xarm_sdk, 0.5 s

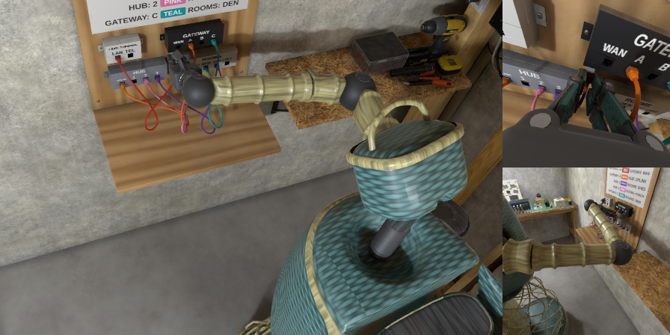R 880 71 1104, 90 -9 -43, -10 -99 0, 12. Base. Camera -175 522 2260, 45 -35 -82, -46 -88 12
arm.set_servo_cartesian([880.5, 71.2, 1104.4, 179.7, -64.2, -5.6])
arm.set_gripper_position(89)
base.move(0.0, 0.0, 0.0)

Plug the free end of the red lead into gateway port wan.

arm.set_servo_cartesian([880.5, 71.0, 1108.5, 181.9, -83.1, -7.8])
arm.set_gripper_position(0)
